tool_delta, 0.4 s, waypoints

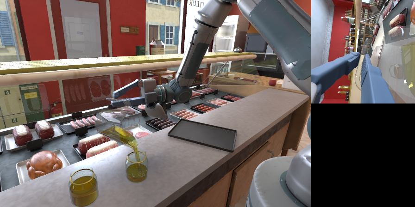R -133 203 588, -92 7 -38, 12 99 -11, 9. Camera 473, 1 33 94, 100 -2 0

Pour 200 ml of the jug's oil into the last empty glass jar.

R486495491506500490491
